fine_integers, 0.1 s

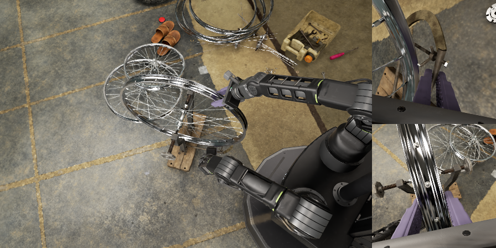R 570 -10 646, 55 12 -83, 30 -95 6, 40. L 535 30 124, 21 -55 -81, -48 67 -57, 11. Camera 240 501 1783, 29 -28 -92, -78 -63 -6
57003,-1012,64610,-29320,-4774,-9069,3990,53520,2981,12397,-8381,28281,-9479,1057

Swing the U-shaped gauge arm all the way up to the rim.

56962,-945,64767,-29337,-4484,-9070,6990,53868,2472,12023,-8257,27926,-9562,2259
